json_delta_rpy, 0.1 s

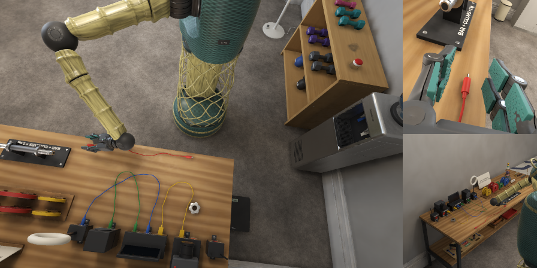R 608 -698 76, -15 -89 -43, -99 17 0, 49. Base. Camera 964 -250 1055, -36 13 -92, 8 99 11

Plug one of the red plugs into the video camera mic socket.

{}
